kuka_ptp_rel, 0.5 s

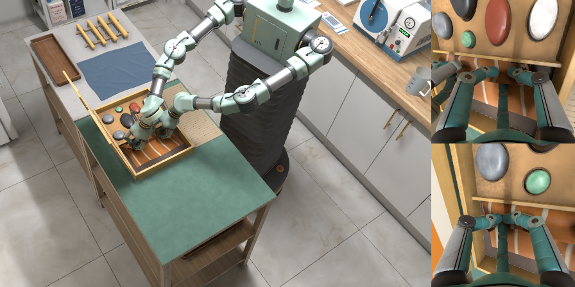R joints 74 13 -107 40 -128 69 66, 698 -229 38, 29 -23 -93, -65 66 -37, 2, tips 0 -11 142, 8 3 141, -8 3 141. L joints 70 -12 -105 51 -126 54 -104, 568 -196 38, 30 -32 -90, -93 -30 -20, 19, tips 0 17 147, 15 -9 146, -15 -9 147. Torso joints 495. Base. Camera 1388 669 1604, -49 -33 -81, -65 76 9

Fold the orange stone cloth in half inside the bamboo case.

R: PTP_REL {A1 -0.04, A2 0.95, A3 0.48, A4 1.05, A5 0.29, A6 -0.52, A7 0.28}
R: GRIP(0.0)
R: SET_thumb({thumb_x 0.0, thumb_y 3.0, thumb_z 0.8})
R: SET_index({index_x -1.8, index_y -1.6, index_z 0.4})
R: SET_middle({middle_x 1.6, middle_y -0.9, middle_z 0.1})
L: PTP_REL {A1 0.05, A2 -1.02, A3 -0.57, A4 -1.23, A5 0.02, A6 0.77, A7 -0.41}
L: GRIP(0.0)
L: SET_thumb({thumb_x 0.0, thumb_y -7.8, thumb_z 0.1})
L: SET_index({index_x -5.7, index_y 3.5, index_z 0.2})
L: SET_middle({middle_x 6.5, middle_y 3.9, middle_z -0.6})
